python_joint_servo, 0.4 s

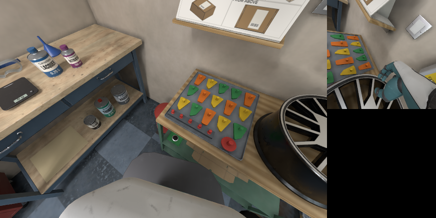R joints 43 67 101 77 -95 -1, 482 -481 1086, 0 0 -100, 97 26 0, 26, tips 15 26 125, 23 68 125, 6 67 125, -10 40 66, -21 39 59. Torso joints 281. Base. Head 14 52. Camera 107 17 1366, 52 15 -84, 25 -97 -2
arm.servo_j([0.753, 1.178, 1.766, 1.341, -1.651, -0.018])
arm.gripper.move(0.026)
arm.move_thumb(0.015, 0.026, 0.125)
arm.move_index(0.023, 0.068, 0.125)
arm.move_middle(0.006, 0.067, 0.125)
arm.move_ring(-0.010, 0.040, 0.066)
arm.move_little(-0.021, 0.039, 0.059)
torso.move(0.281)
base.move(0.000, 0.000, 0.000)
head.move(0.252, 0.911)

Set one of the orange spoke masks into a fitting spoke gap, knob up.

arm.servo_j([0.747, 1.187, 1.764, 1.349, -1.641, -0.020])
arm.move_index(0.024, 0.068, 0.125)
arm.move_ring(-0.010, 0.040, 0.065)
base.move(0.017, 0.053, 0.038)
